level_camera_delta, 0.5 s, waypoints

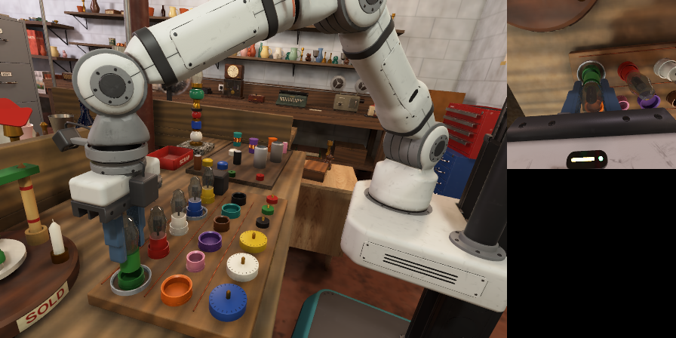R -160 249 316, 1 100 0, 25 0 97, 28. Camera 340, 3 35 94, 100 -9 0

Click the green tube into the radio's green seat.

R500523499500500500472
